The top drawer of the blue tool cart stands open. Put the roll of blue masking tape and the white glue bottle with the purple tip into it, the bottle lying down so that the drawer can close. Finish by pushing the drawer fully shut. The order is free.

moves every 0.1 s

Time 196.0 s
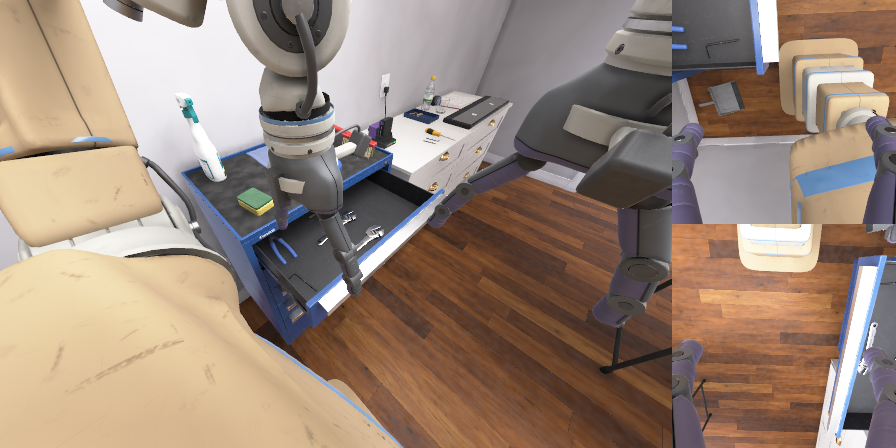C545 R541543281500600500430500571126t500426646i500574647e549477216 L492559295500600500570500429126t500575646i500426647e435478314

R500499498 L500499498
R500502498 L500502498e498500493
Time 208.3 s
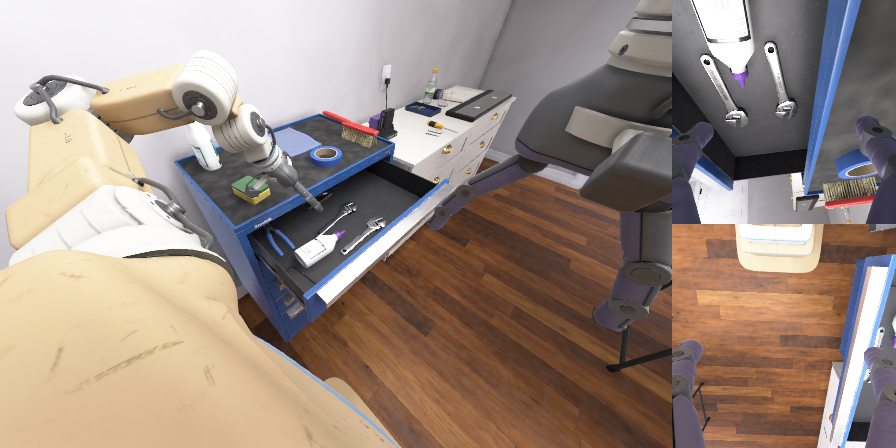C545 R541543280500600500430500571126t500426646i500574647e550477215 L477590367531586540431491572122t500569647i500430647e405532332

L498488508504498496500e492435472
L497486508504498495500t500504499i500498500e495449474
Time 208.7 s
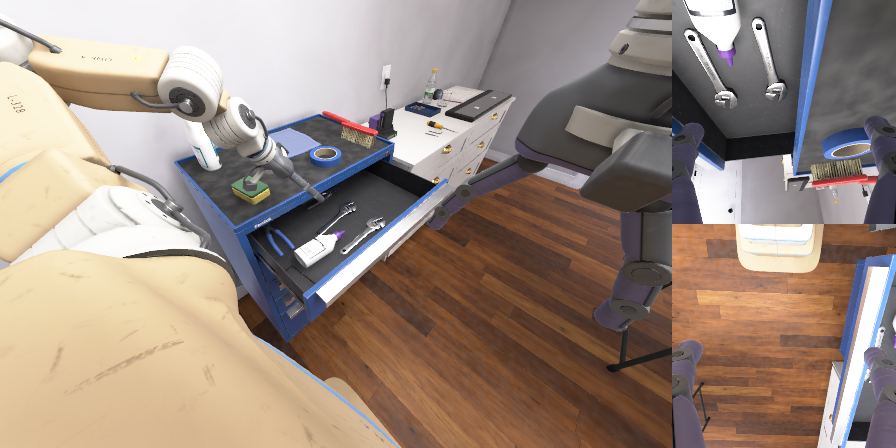C545 R541543280500600500430500571126t500426646i500574647e550477216 L475585373535581547428492569126t500574646i500426647e401514323

L502487546503496494500
L506491553501496496500
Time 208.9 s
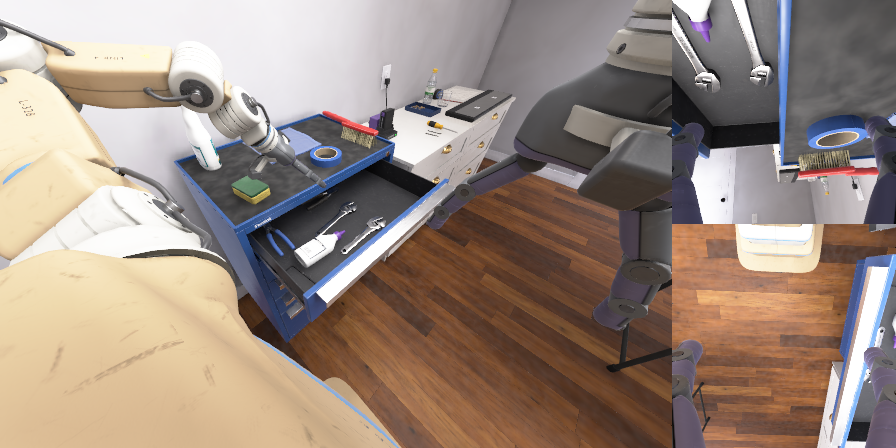C545 R541543280500600500430500571126t500426646i500574647e550477216 L476582384537579548426494567126t500574646i500426647e402516325

L508495553499497498500
L507497550498497499500e527497522
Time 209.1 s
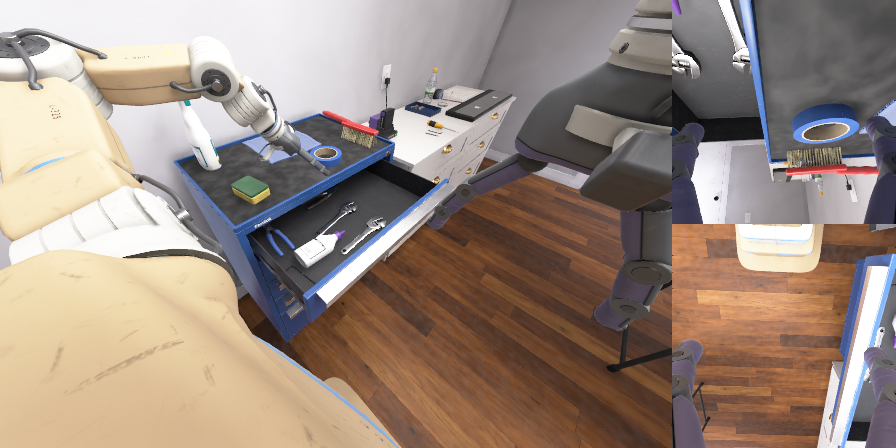C545 R541543280500600500430500571126t500426646i500574647e550477215 L478582396537580547424496565126t500574646i500426647e406519330

L506497549498496499500
L508496548499496499500
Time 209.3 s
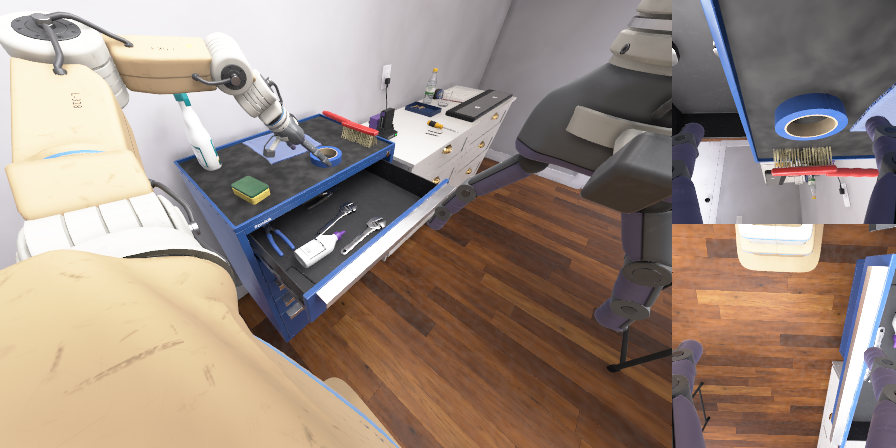C545 R541543280500600500430500571126t500426646i500574647e550477215 L479582407536581547423498563126t500574646i500426647e413515334

L509497547499497499500
L508497537499498499500
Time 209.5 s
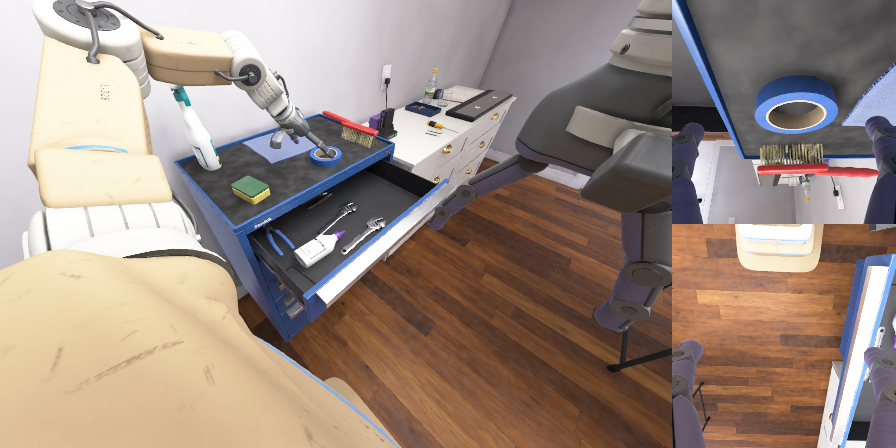C545 R541543280500600500430500571126t500426646i500574647e550477215 L480582417535581547421499562126t500574646i500426647e422512338

L506498525
L503498512
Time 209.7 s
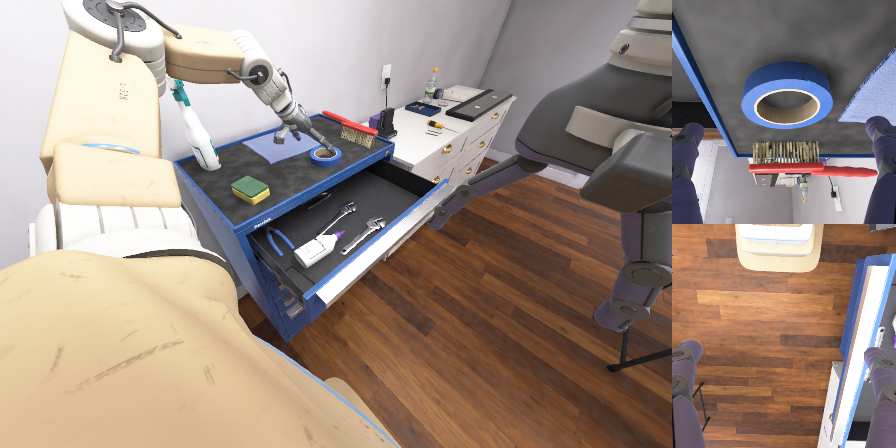C545 R540543280500600500430500571126t500426646i500574647e549477215 L481582422535581546421499561126t500574646i500426647e427512340

hold
hold
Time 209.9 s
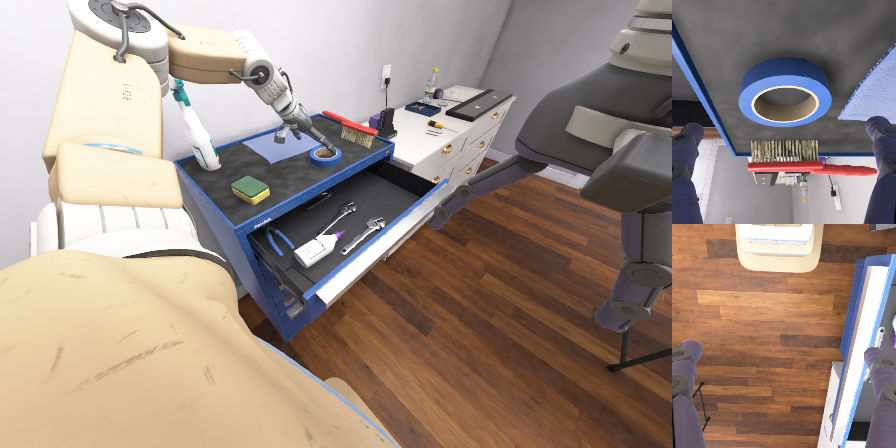C545 R540543280500600500430500571126t500426646i500574647e550477215 L481582422536581547421499561126t500574646i500426647e428512341

hold
L506506502500496499500
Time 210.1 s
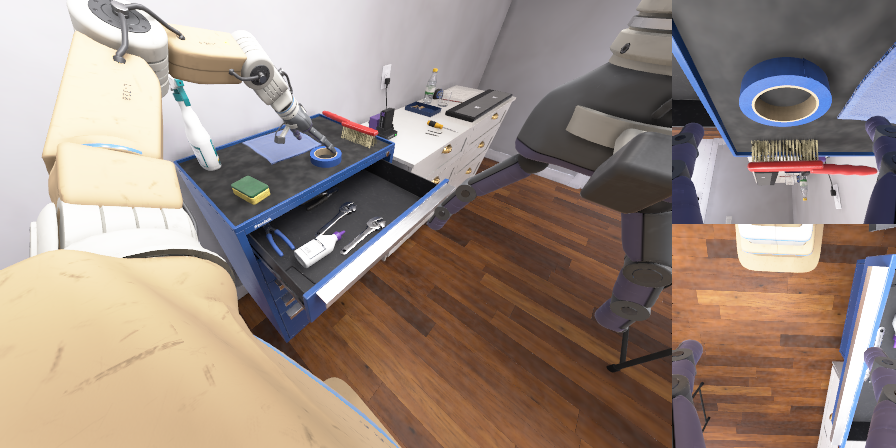C545 R540543280500600500430500571126t500426646i500574647e550477215 L482582422536581547421500561126t500574646i500426647e428512341

L511515507500492499500
L513520510501490499500
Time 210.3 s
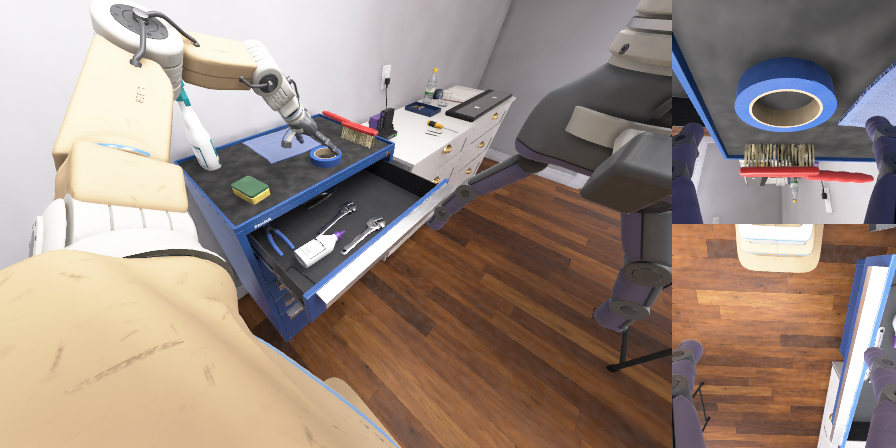C545 R541543280500600500430500571126t500426646i500574647e550477215 L484586425533581549416500555126t500574646i500426647e432513343

L512521511501491499500
L510519511501494499500
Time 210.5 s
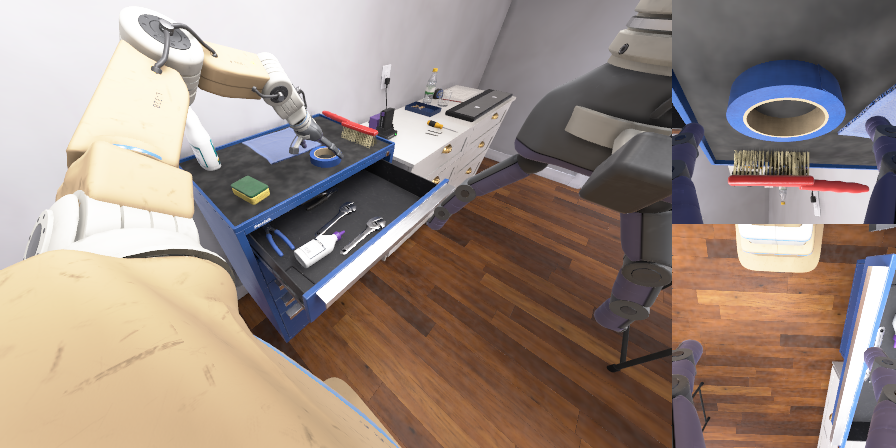C545 R540543280500600500430500571126t500426646i500574647e549477215 L487592428530580552413501550126t500574646i500426647e436516345

L508516509t500495500i500506500
L506514507t500487500i500512500
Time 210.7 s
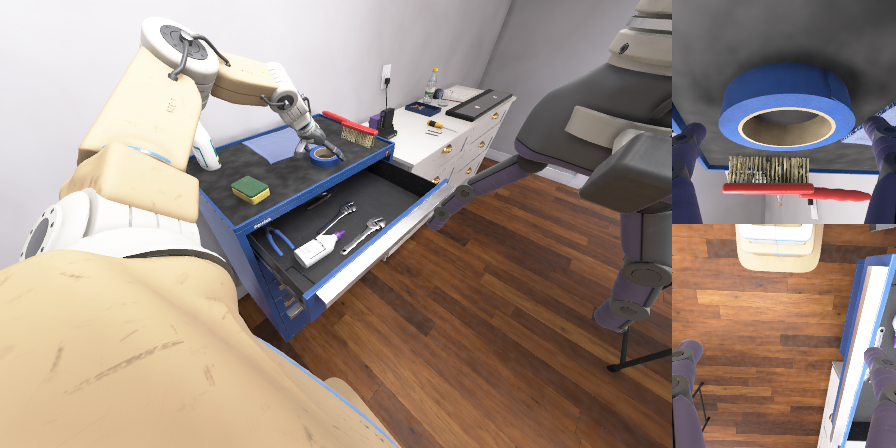C545 R540543280500600500430500571126t500426646i500574647e549477215 L488595430530580552413501549124t500571646i500430647e440518346

L505511506t500487500i500511499
L502505503t500490500i500510499
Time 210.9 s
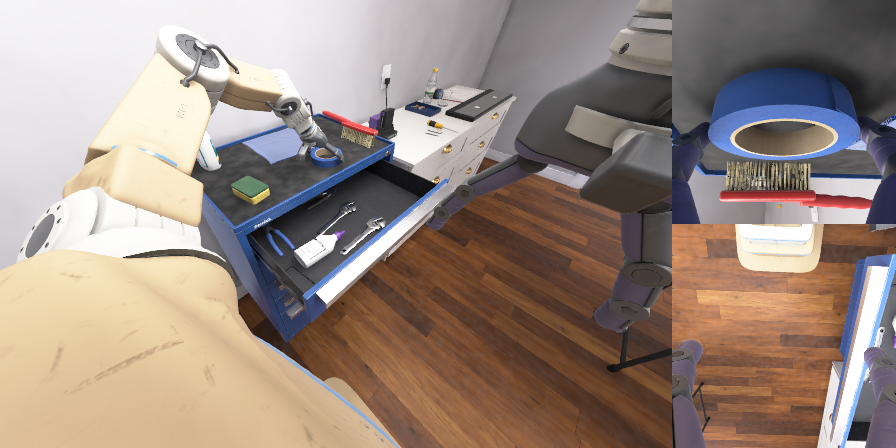C545 R540543280500600500430500571126t500426646i500574647e549477215 L489598432530580552413501549109t500562646i500437646e443520347

L501500500t500502501i500502501
Lt500494503i500517504
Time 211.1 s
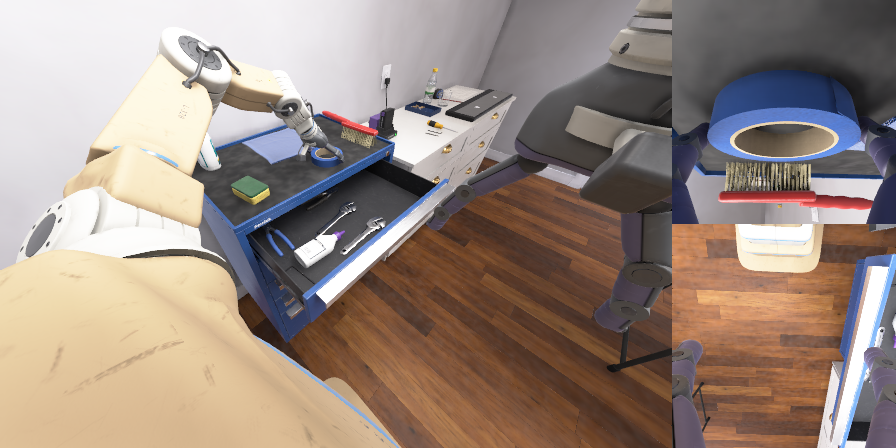C545 R540543280500600500430500571126t500426646i500574647e549477215 L489598432530580552413501549109t500564647i500438647e443521348

Lt500483503i500530503
L499497498t500477502i500534501
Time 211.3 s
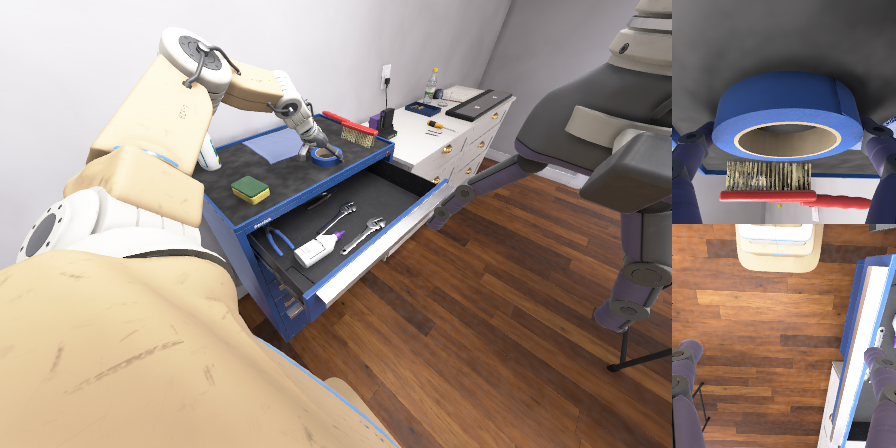C545 R540543280500600500430500571126t500426646i500574647e549477215 L489598432530580552413501549105t500563647i500441648e443521348

L499491498t500475501i500535498
L499483498t500474500
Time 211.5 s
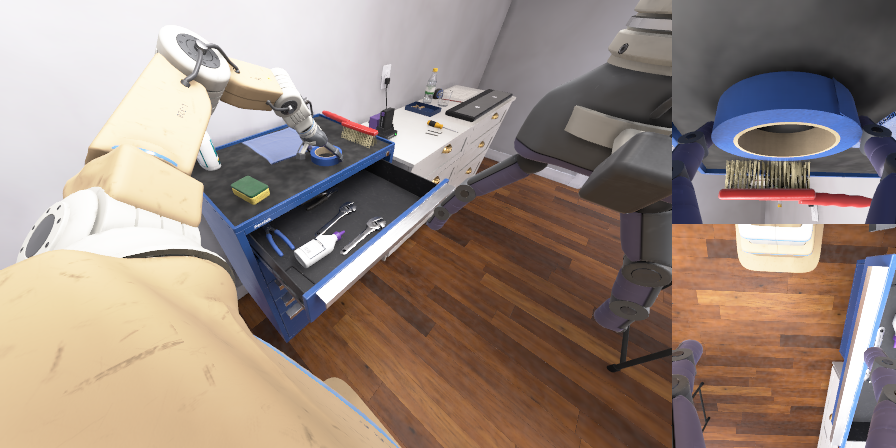C545 R540543280500600500430500571126t500426646i500574647e549477215 L489596432530580552413501549104t500562647i500441648e443520347

L500475498
L500473497
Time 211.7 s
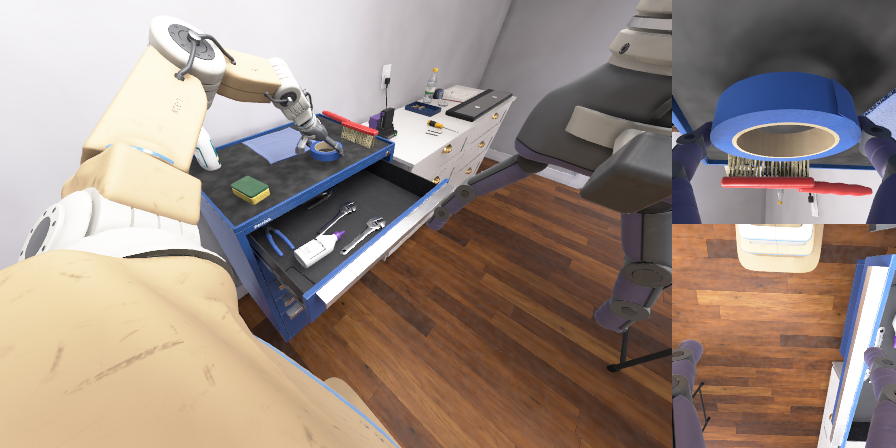C545 R540543280500600500430500571126t500426646i500574647e550477215 L489591432530580552413501549104t500561647i500440647e443518347

L500476498
L500483498
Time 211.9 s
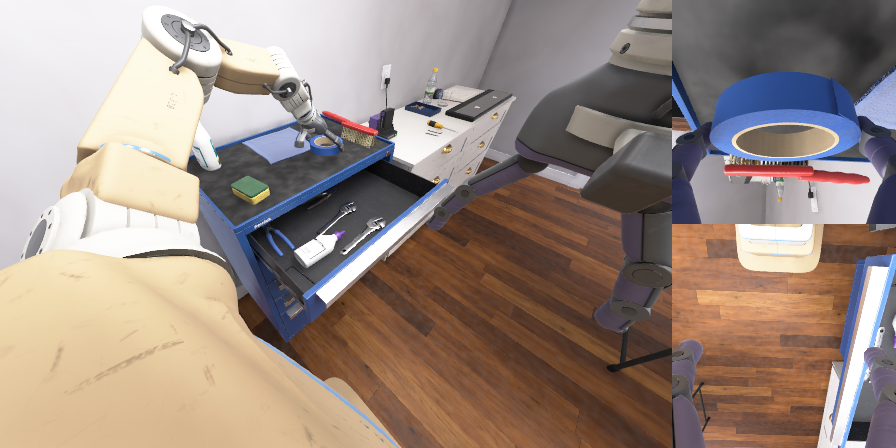C545 R540543280500600500430500571126t500426646i500574647e549477215 L489587432530580552413501549104t500561647i500440647e443516346

L500490499
hold
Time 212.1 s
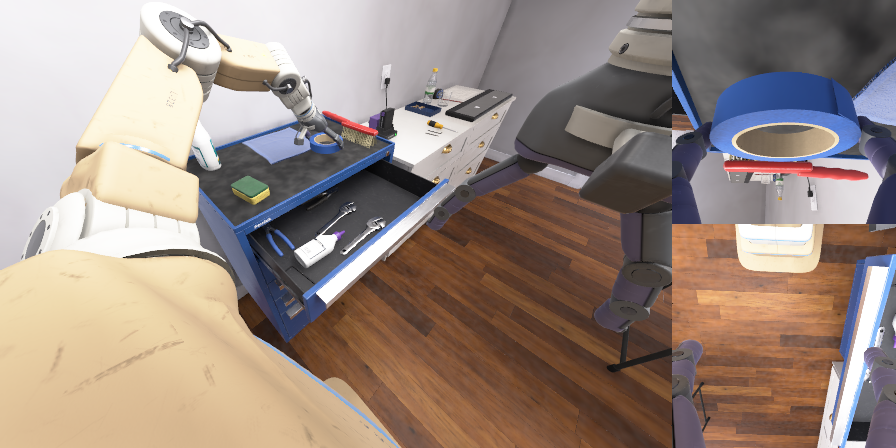C545 R540543280500600500430500571126t500426646i500574647e549477215 L489586432530580552413501549104t500561647i500440647e443515346

hold
hold
L510496492501503500500
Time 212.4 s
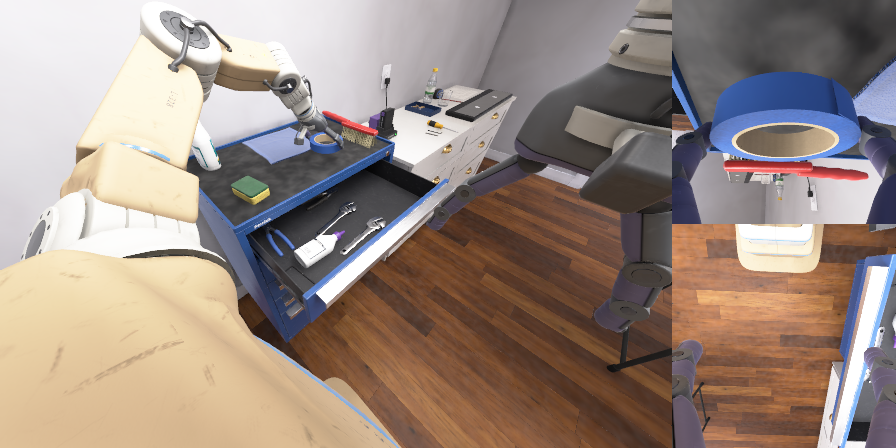C545 R540543280500600500430500571126t500426646i500574647e549477215 L489585432530580552413501549104t500561647i500440647e443515346

L521495487500506500500
L532494482500509500500
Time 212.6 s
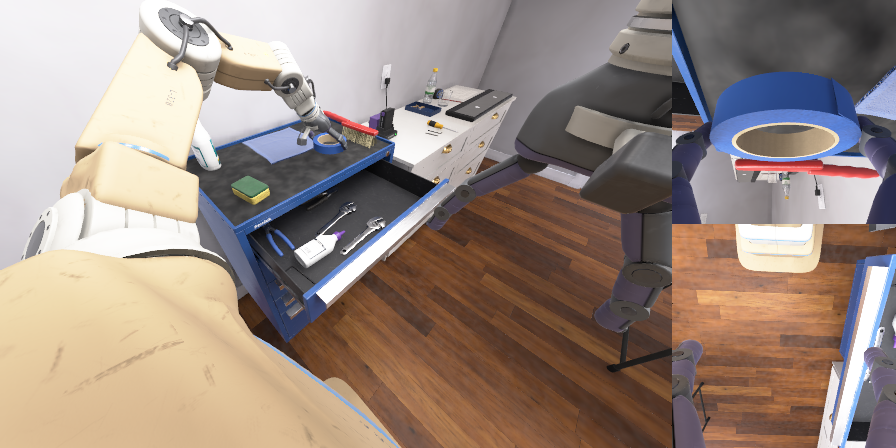C545 R540543280500600500430500571126t500426646i500574647e550477215 L494585430532580551415500553104t500561647i500440647e444514345

L539493479500512500500
L542493477500513500500
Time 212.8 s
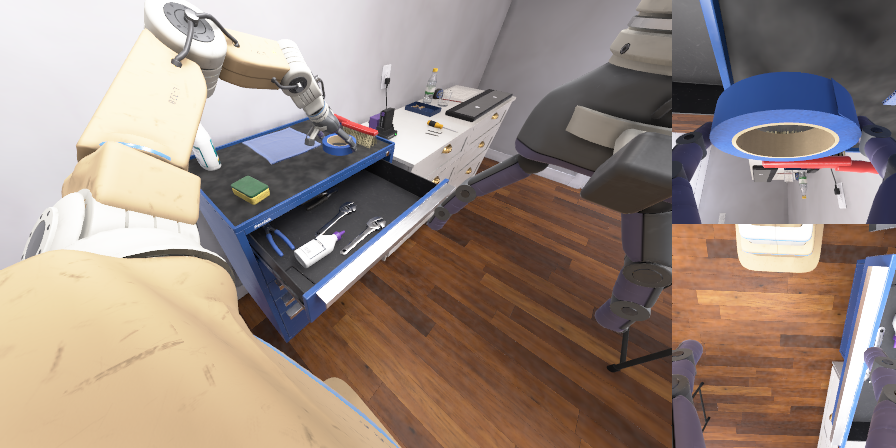C545 R540543280500600500430500571126t500426646i500574647e549477215 L502584426536580548420500560104t500561647i500440647e447512345

L543493476500513500500
L545492476500514500500
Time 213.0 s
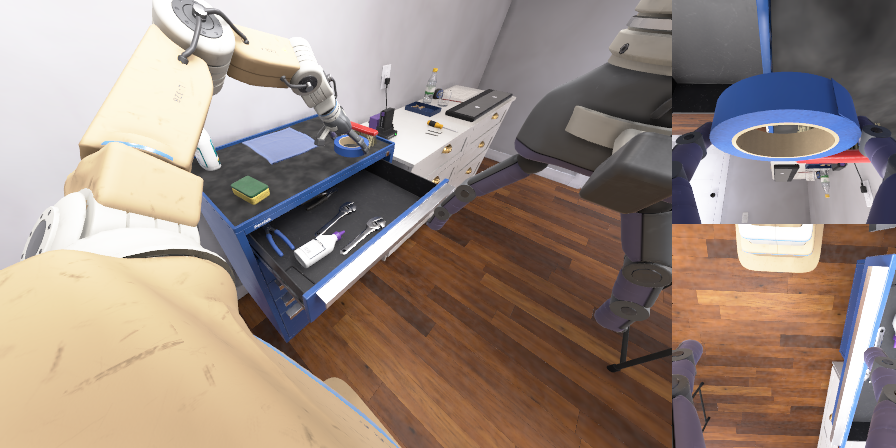C545 R540543280500600500430500571126t500426646i500574647e549477215 L512583421541580544426500568104t500561647i500440647e450511345

L544492476500514500500
L543492477500513499500
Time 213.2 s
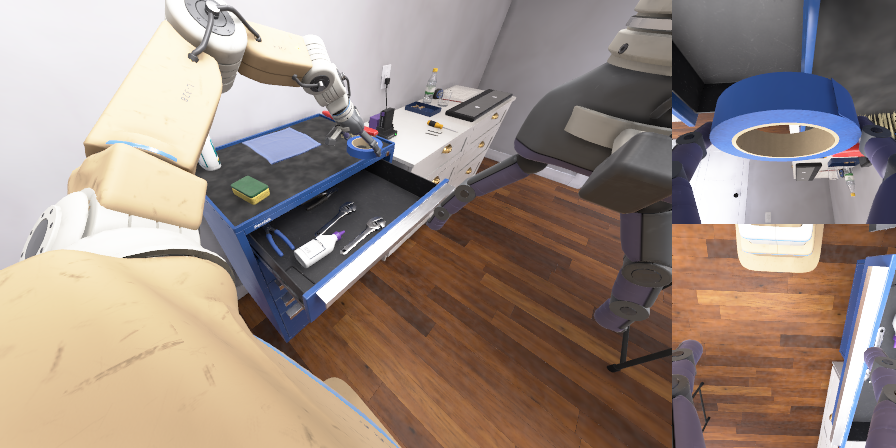C545 R540543280500600500430500571126t500426646i500574647e549477215 L522581416545580540434500575104t500561647i500440647e455510344

L537494479500511499500
L530495483500509500500
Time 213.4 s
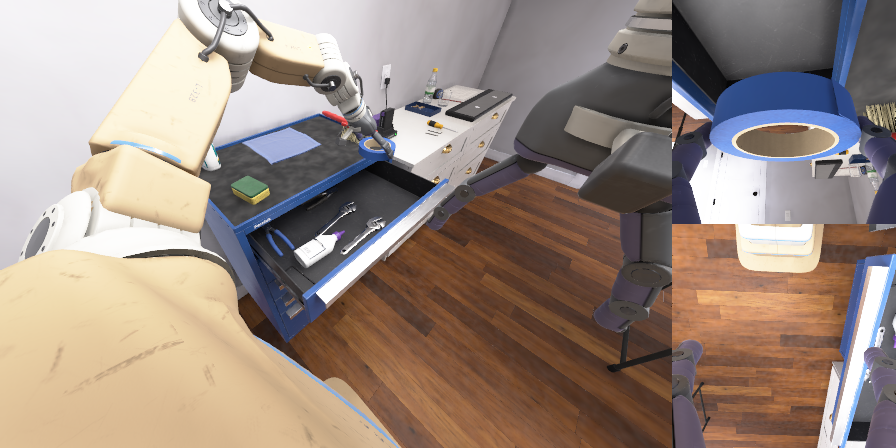C545 R540543280500600500430500571126t500426646i500574647e549477215 L531581412549580536440500580104t500561647i500440647e459510344

L519495489500506500500
L509496494
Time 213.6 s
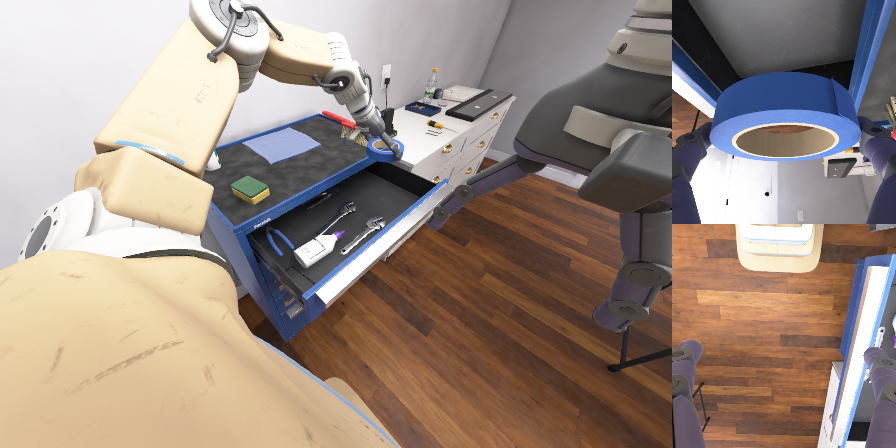C545 R540543280500600500430500571126t500426646i500574647e549477215 L535580409550580533444500583104t500561647i500440647e462510344

L502498496500501499500
L500498498
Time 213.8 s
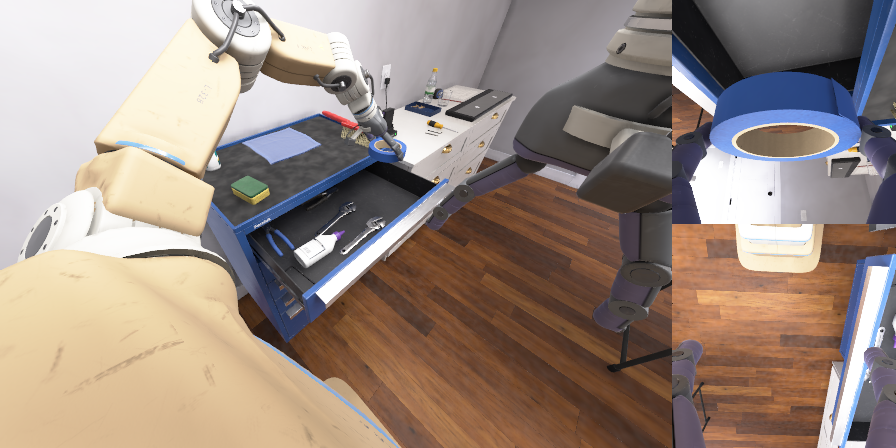C545 R540543280500600500430500571126t500426646i500574647e549477215 L536580409550580533445500584104t500561647i500440647e462510344

hold
hold
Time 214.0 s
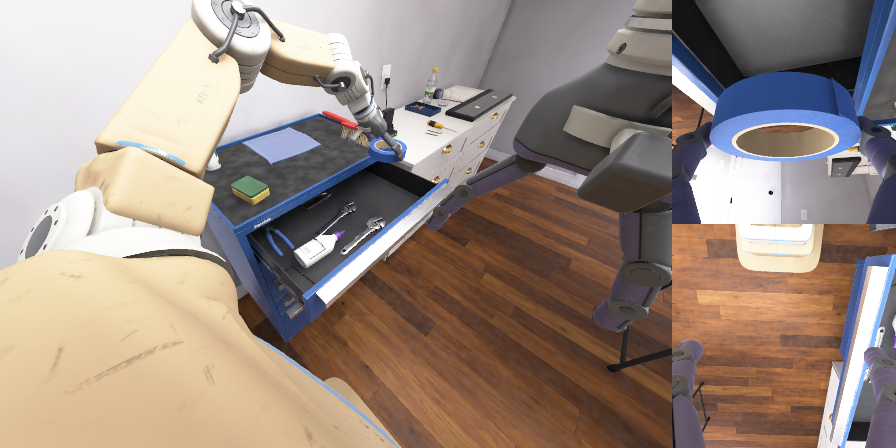C545 R540543280500600500430500571126t500426646i500574647e549477215 L536580409551580533445501584104t500561647i500440647e462510344

hold
R500502498 L499500498
R500507498e500511506 L499506498e503510501
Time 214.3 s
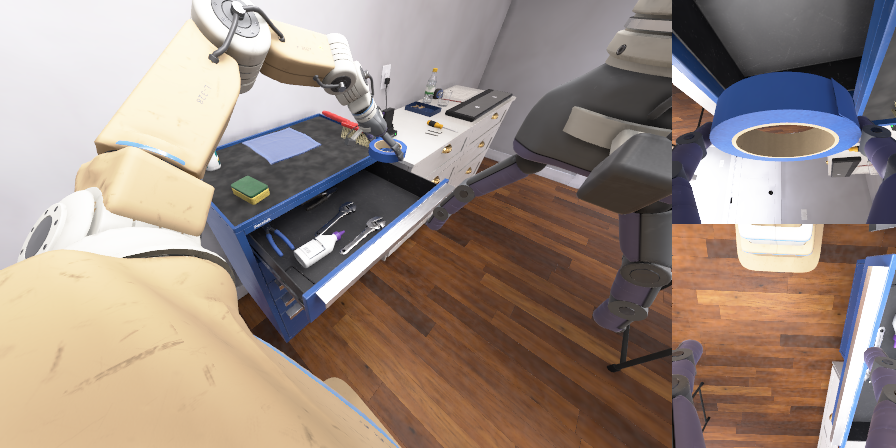C545 R540543280500600500430500571126t500426646i500574647e549477215 L536580409551580533445501584104t500561647i500440647e462511344

R500513498e500519507 L499512498e503516500
R500517498e499523506 L500517498e503520500
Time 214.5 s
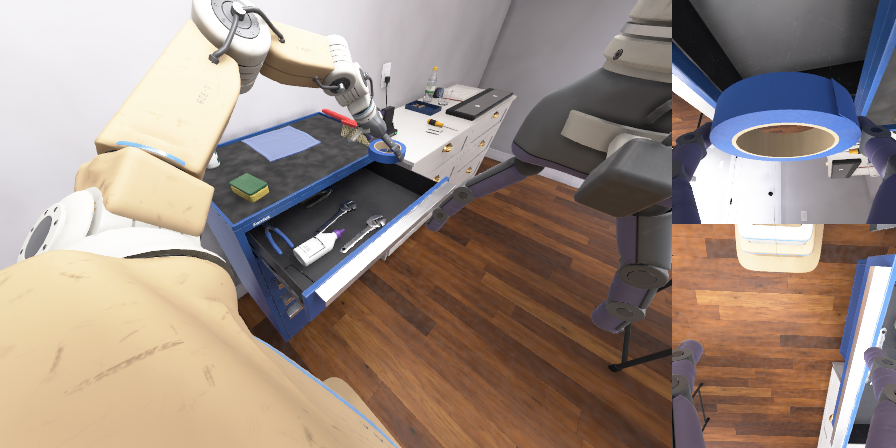C545 R540543280500600500430500571126t500426646i500574647e549477216 L536580409551580533445501584104t500561647i500440647e462510344

R500521498e501524507 L500520498e503522501
R500526498e503525508 L499525498e503525502
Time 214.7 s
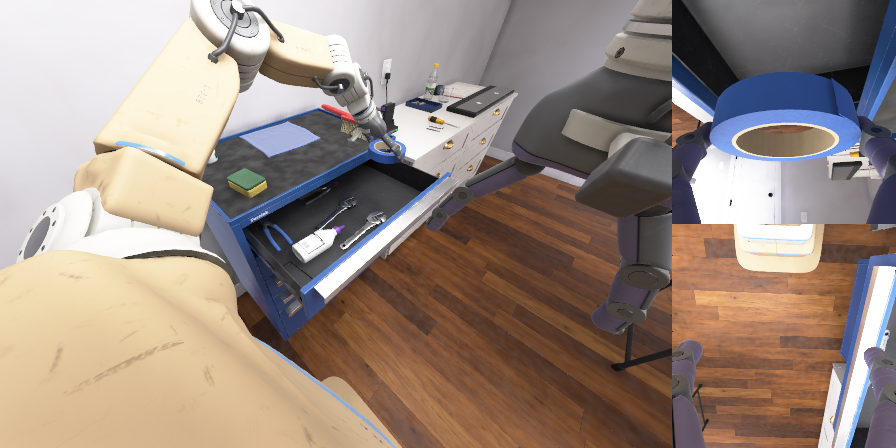C545 R540544280500600500430500571126t500426646i500574647e550478216 L536581409551580533445501584104t500561647i500440647e462510344

R500524498e502525507 L499523498e503525502
R500521498e501524505 L500520498e503524502
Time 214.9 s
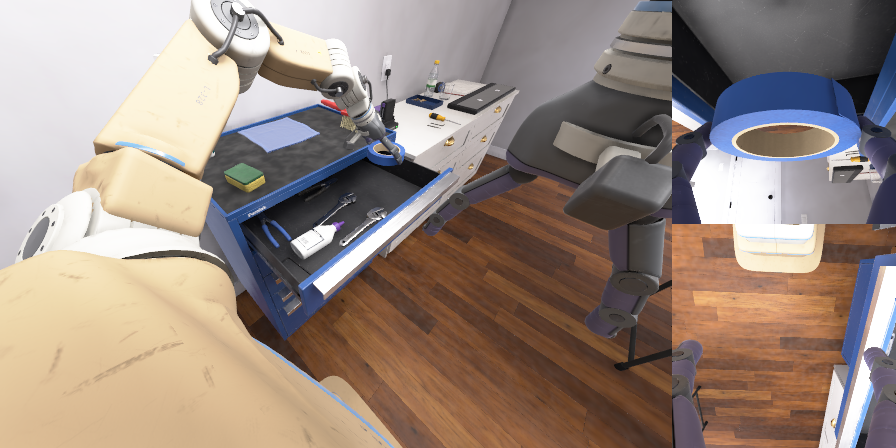C545 R540545279500600500430500571126t500426646i500574647e550478217 L535582408551580532445501584104t500561647i500440647e462510344

R500520498e500523505 L500519498e503523502
R500519498e500523505 L500517498e503522501
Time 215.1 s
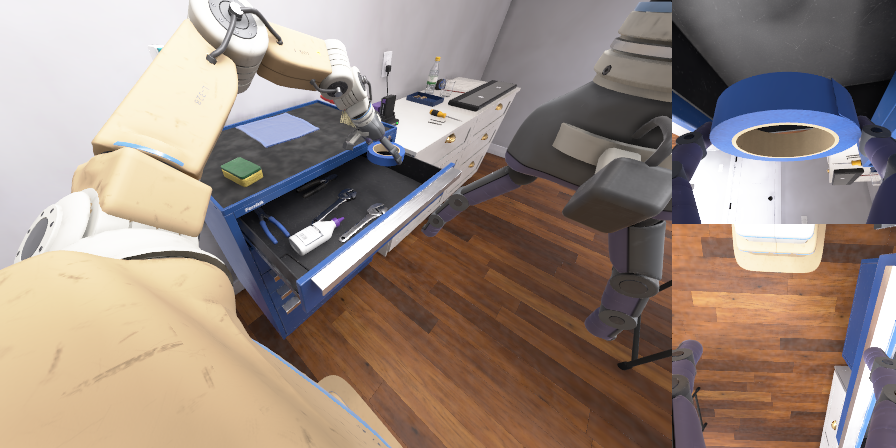C545 R539545279500600500430500571126t500426646i500574647e550478217 L535582408551580533445501584104t500561647i500440647e461510344

R500519498e500523505 L500516498e503521501
R500520498e500523505 L499518498500500501500e503522502
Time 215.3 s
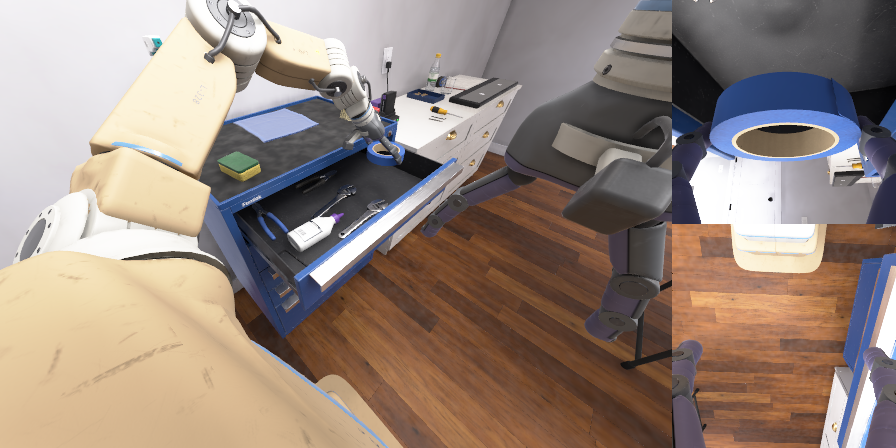C545 R539545279500600500430500571126t500426646i500574647e550479217 L535582407551580533445501584104t500561647i500440647e461510343

R500519498e500523504 L499518499e503522502
R499519498e500523504 L500518499e502522502
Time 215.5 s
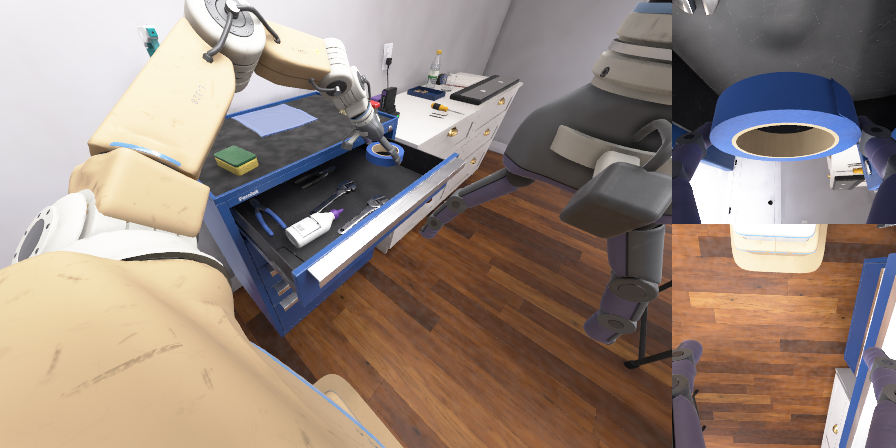C545 R538545278500600500430500571126t500426646i500574647e550479217 L534582407550580532445501584104t500561647i500440647e461510343

R499519498e500523505 L500519498e501522502
R500519498e501522505 L500518498e501521502
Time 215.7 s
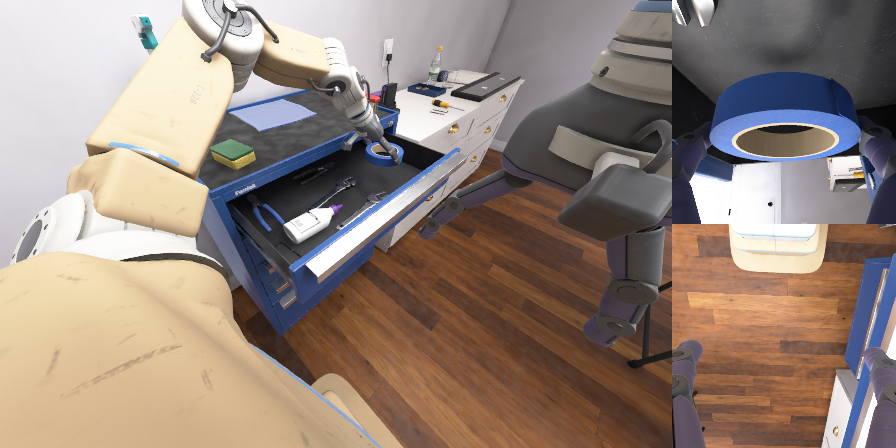C545 R538545278500600500430500571126t500426646i500574647e550479218 L534582407550580532445500584104t500561647i500440647e460510343

R500518498e500522504 L500516498e502520501
R500518498e500522504 L500517498e502520501
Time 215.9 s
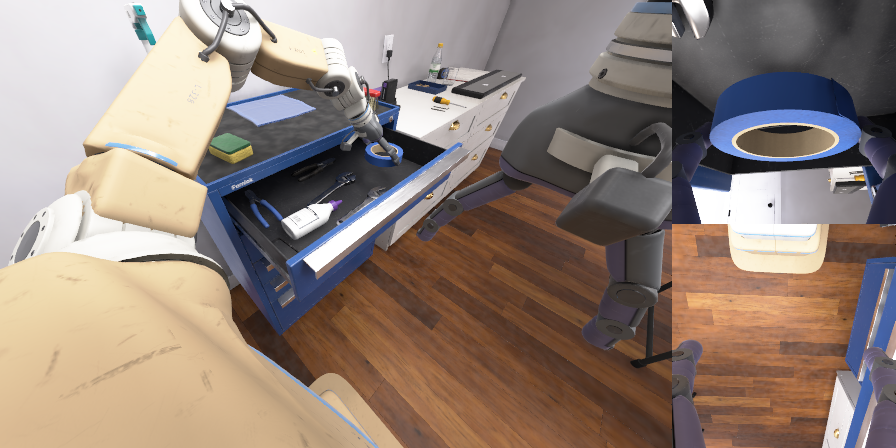C545 R537545277500600500430500571126t500426646i500574647e550479217 L533582406550580533445500584104t500561647i500440647e459510343

R500519498e500523505 L500518498e501521502
R500519498e501523505 L499517499e501521502
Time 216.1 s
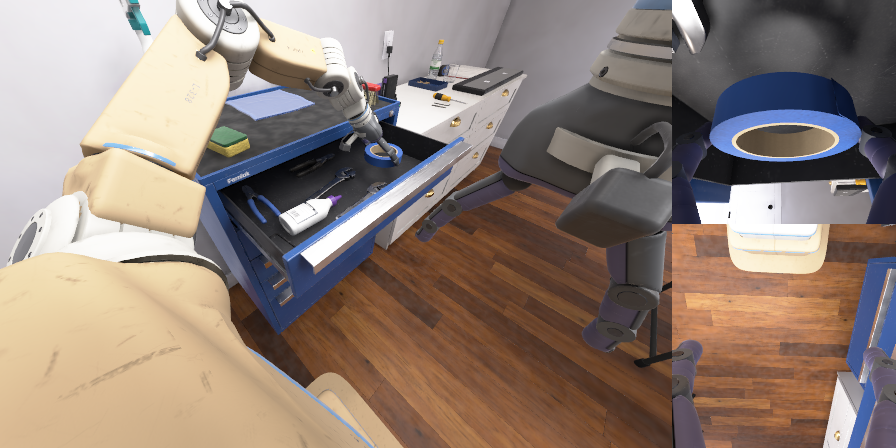C545 R537545277500600500430500571126t500426646i500574647e550479218 L533582406550580532445500584104t500561647i500440647e459509342

R500519498e501523505 L499517498e501521502
R500518497e500522505 L499516498e501520502
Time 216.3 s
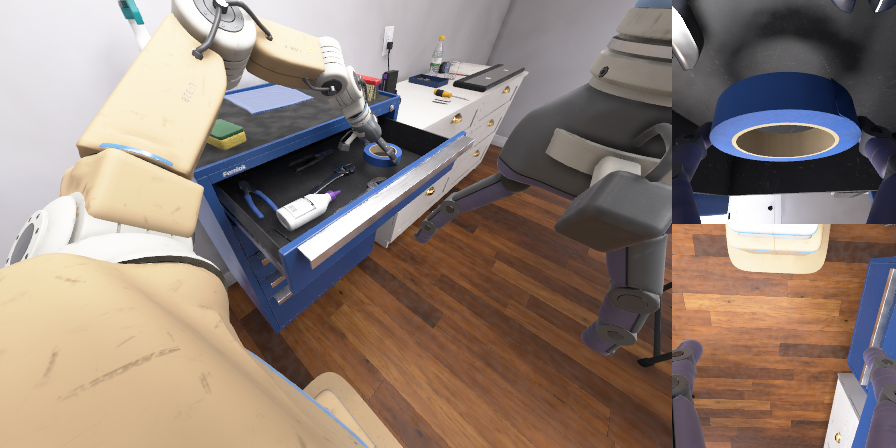C545 R536544276500600500430500571126t500426646i500574647e550479218 L532582405550580532445500584104t500561647i500440647e458509342

R499514497e497521504 L500512498e501518501
R499509498e494518503 L500508498e501515500
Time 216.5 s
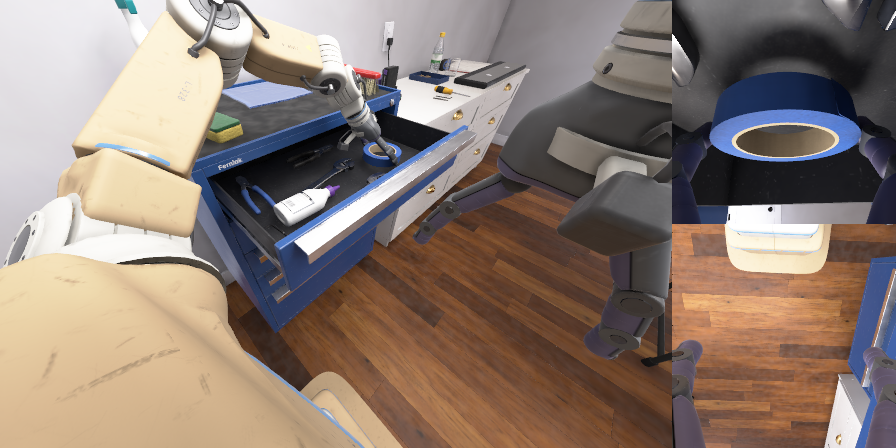C545 R535544275500600500430500571126t500426646i500574647e549479217 L531581404550580532445500584104t500561647i500440647e457508342

R500504498e495511503 Le501508500
hold
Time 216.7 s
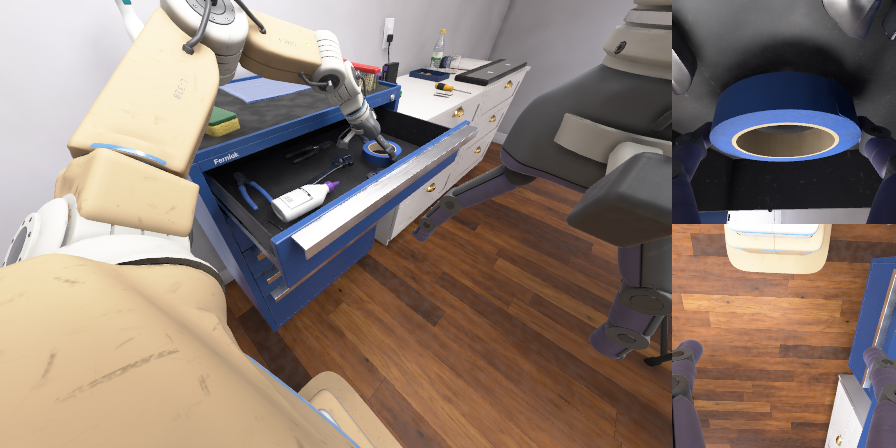C545 R535542275500600500430500571126t500426646i500574647e547479217 L531579404550580533445500584104t500561647i500440647e456507341

hold
hold
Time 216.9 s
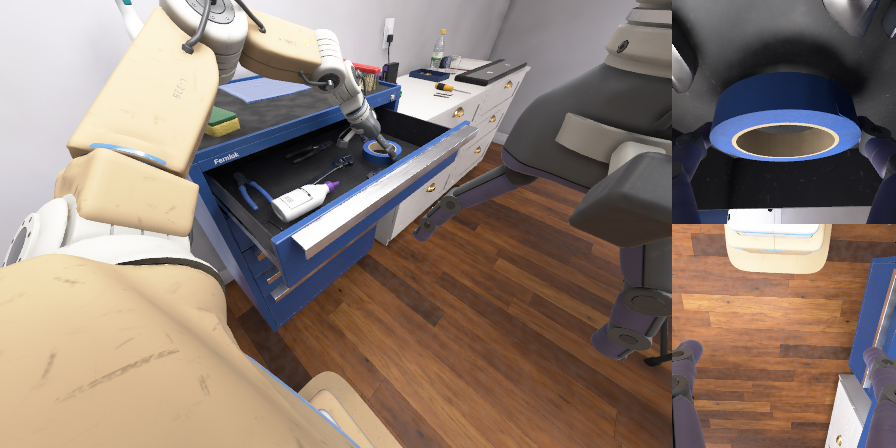C545 R535542275500600500430500571126t500426646i500574647e548479217 L531579404550580533445500584104t500561647i500440647e456507341

hold
L499504499
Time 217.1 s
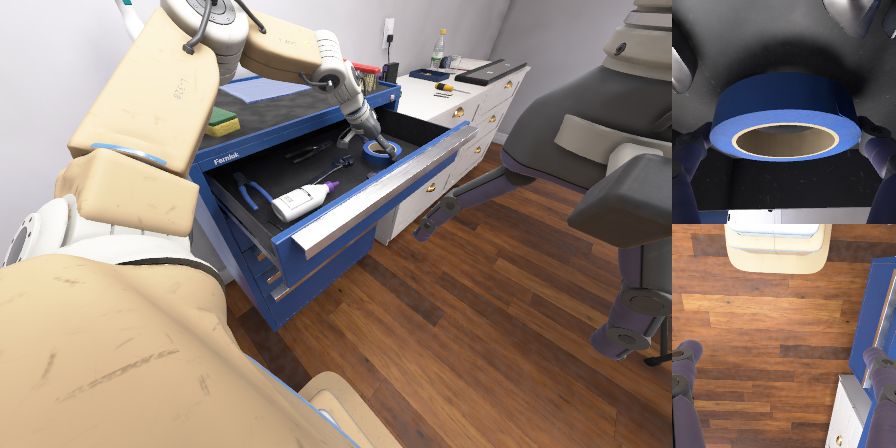C545 R535542275500600500430500571126t500426646i500574647e548479217 L531580404550580533445500584104t500561647i500440647e456507341

L499508499
L500507498
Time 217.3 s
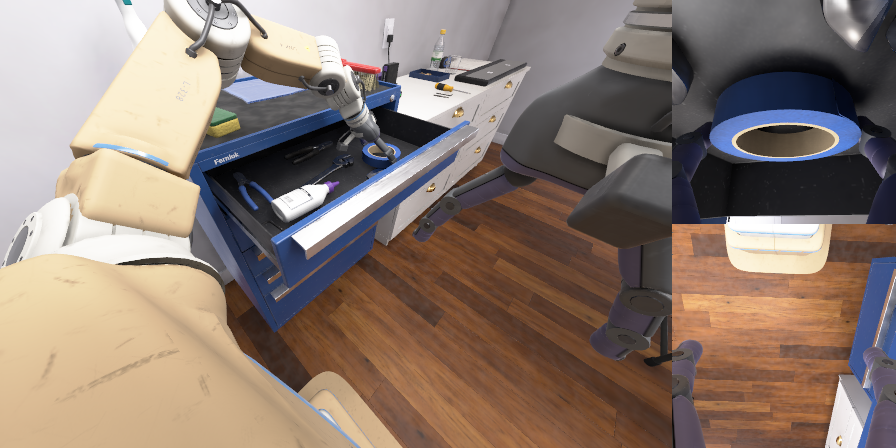C545 R535542275500600500430500571126t500426646i500574647e548479217 L531582404550580532445501584104t500561647i500440647e456508342

L500503498501500499500t500482501i500528500
L500501498t500494501i500510501
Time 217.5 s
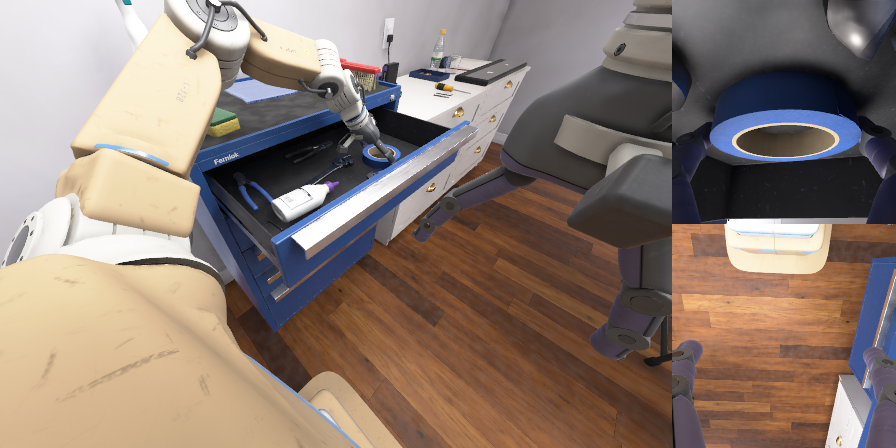C545 R535542275500600500430500571126t500426646i500574647e548479217 L531583404551580533445500584105t500562647i500440647e456509342

R499499498 L500501499500500500500t500501500i500499500
Lt500503500i500497500
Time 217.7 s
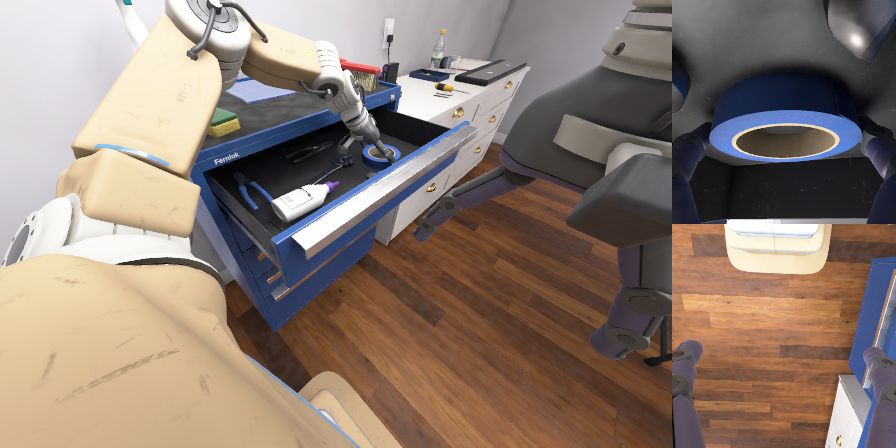C545 R535542275500600500430500571126t500426646i500574647e547479217 L531583404551580533445501584108t500563646i500438647e456509342

Lt500504500i500495501
Lt500510500i500489500
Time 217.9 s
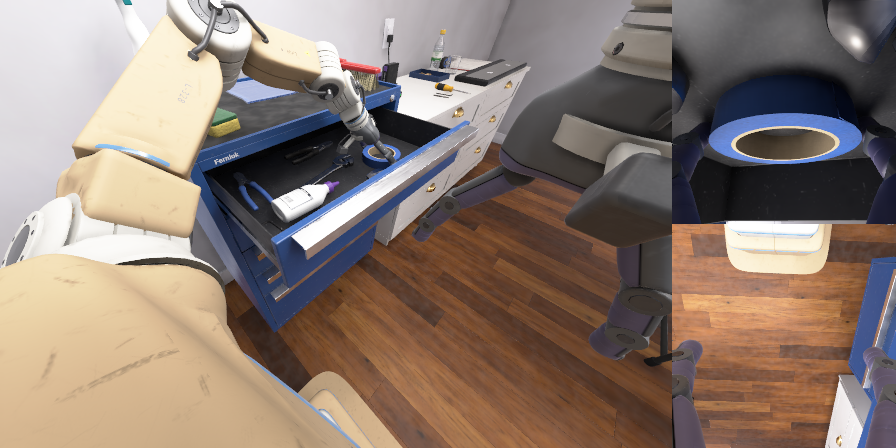C545 R535542275500600500430500571126t500426646i500574647e547479217 L531583404551580533445501584115t500566646i500435647e456509342

Lt500508500i500492500
Lt500504499i500496499
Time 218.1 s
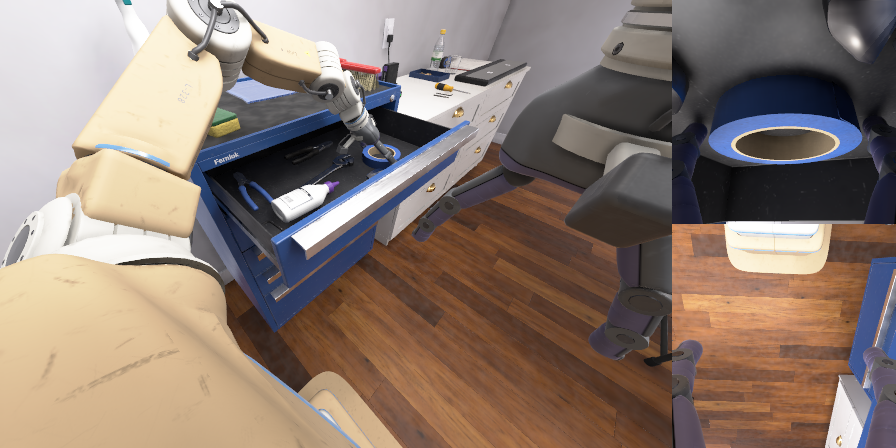C545 R535542275500600500430500571126t500426646i500574647e547479217 L531583404551580533445501584126t500573646i500428647e456509342

L500494498
L500483498
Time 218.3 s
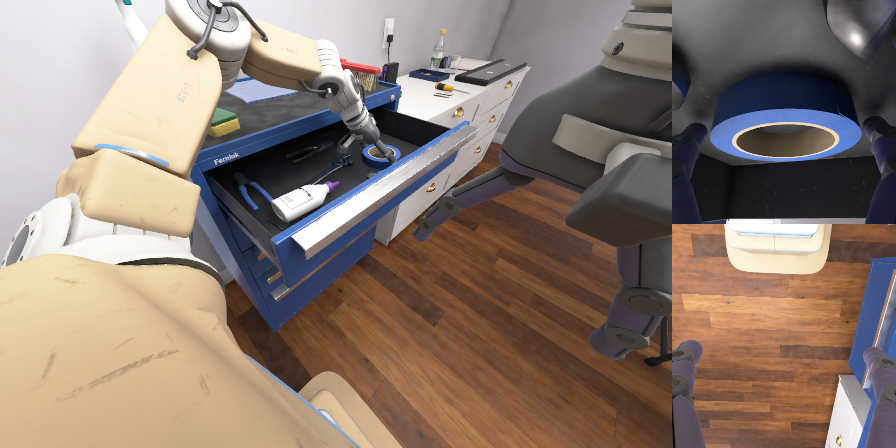C545 R535542275500600500430500571126t500426646i500574647e547479217 L531582404551580533445501584126t500572646i500429647e456509342

L499471496501501500500
L499460487502505501500e494485493
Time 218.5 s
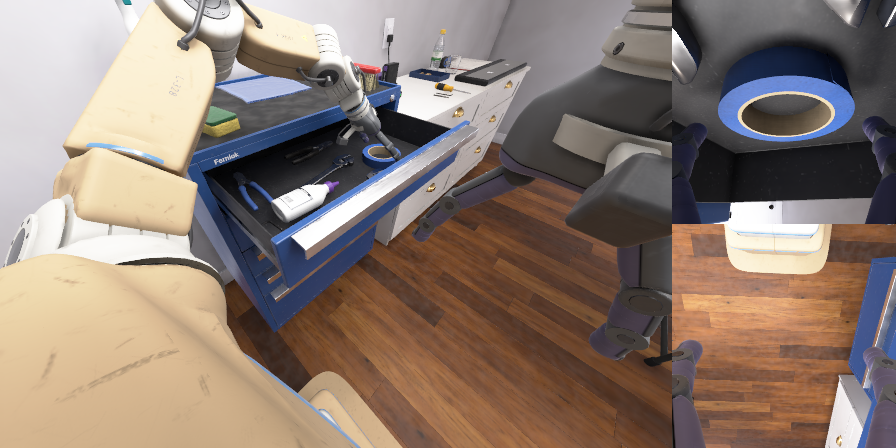C545 R535542275500600500430500571126t500426646i500574647e547479217 L531577404551580533446500584126t500572646i500429647e455506341

L500455477503510503500e490483491
L500453469504513504500e490480488
